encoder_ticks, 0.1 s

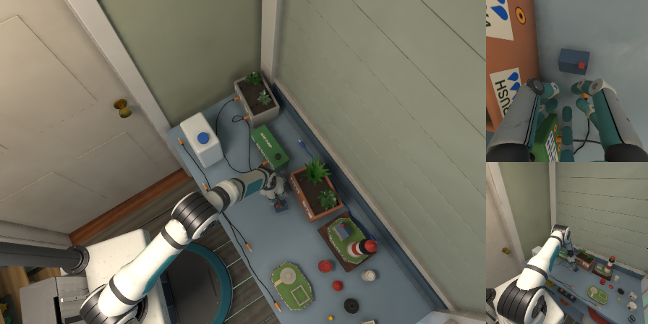R joints -26 67 76 -19 28 -90, 666 255 71, 22 -7 -97, -65 73 -19, 33, tips 0 -25 147, 24 -8 146, 14 20 146, -14 20 146, -24 -8 146. Torso joints 874. Base. Camera 473 -34 1474, 7 32 -95, 95 -32 -4
1751,2815,2915,1830,2366,1027,33,0,-25,147,24,-8,146,14,20,146,-14,20,146,-24,-8,146,874,0,0,2048

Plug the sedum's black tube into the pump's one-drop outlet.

1739,2808,2908,1853,2420,844,35,0,-26,147,25,-8,146,14,20,146,-15,21,147,-25,-8,147,874,0,0,2048
